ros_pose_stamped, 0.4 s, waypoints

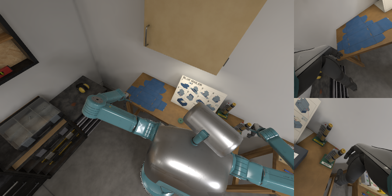R 408 -439 237, 0 0 -100, 94 -33 0, 26, tips 16 18 107, 16 76 108, 7 43 74. L 285 526 192, -17 -4 -98, -95 -26 17, 96, tips 15 12 123, 21 -106 124, 4 -106 125. Base. Camera -216 160 1149, 54 19 -82, 39 -92 4
right_pose: {position: {x: 0.4081, y: -0.4394, z: 0.2375}, orientation: {x: 0.816, y: 0.578, z: 0.000, w: 0.001}}
right_gripper: {position: 0.0262}
right_thumb: {thumb_x: 0.0158, thumb_y: 0.0182, thumb_z: 0.1068}
right_index: {index_x: 0.0163, index_y: 0.0756, index_z: 0.1076}
right_middle: {middle_x: 0.0066, middle_y: 0.0432, middle_z: 0.0745}
left_pose: {position: {x: 0.2852, y: 0.5256, z: 0.1917}, orientation: {x: 0.792, y: -0.605, z: -0.054, w: 0.068}}
left_gripper: {position: 0.0960}
left_thumb: {thumb_x: 0.0152, thumb_y: 0.0120, thumb_z: 0.1231}
left_index: {index_x: 0.0212, index_y: -0.1057, index_z: 0.1242}
left_middle: {middle_x: 0.0041, middle_y: -0.1062, middle_z: 0.1253}
base: {forward: 0.0000, left: 0.0000, turn_left: 0.000}

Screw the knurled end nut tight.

finished: true
